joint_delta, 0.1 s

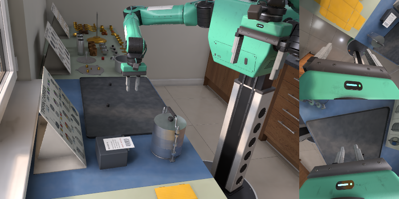R joints 71 56 -88 117 -105 83 -9, 491 -259 958, -1 0 -100, 94 -33 -1, 32. L joints 112 59 -87 104 -73 107 -132, 532 331 1286, 0 -1 -100, 0 -100 1, 110. Torso joints 736. Base. Camera 1168 691 1504, -57 -68 -46, -80 60 10

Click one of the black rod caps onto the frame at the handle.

R477553498474490464427500 B500500500
